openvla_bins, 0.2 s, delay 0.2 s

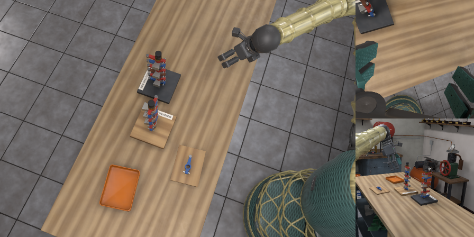R 217 -246 1235, -26 2 96, 82 -52 23, 112. Camera 1364, 4 -37 -93

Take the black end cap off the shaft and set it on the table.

95 128 119 143 109 117 255
